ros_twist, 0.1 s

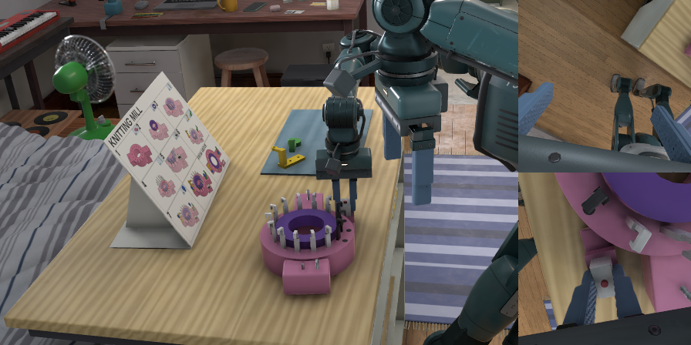R 364 -175 48, 0 0 -100, 98 -19 0, 19. L 386 331 388, 0 0 -100, 0 -100 0, 110. Base. Camera 608 1077 800, -5 -89 -46, -99 11 -10

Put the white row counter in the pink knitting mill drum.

right_twist: {linear: {x: 0.001, y: 0.001, z: -0.010}, angular: {x: 0.00, y: 0.00, z: 0.00}}
right_gripper: {position: 0.000}
left_twist: {linear: {x: 0.000, y: 0.000, z: 0.000}, angular: {x: 0.00, y: 0.00, z: 0.00}}
left_gripper: {position: 0.110}
cmd_vel: {linear: {x: 0.000, y: 0.000}, angular: {z: 0.00}}
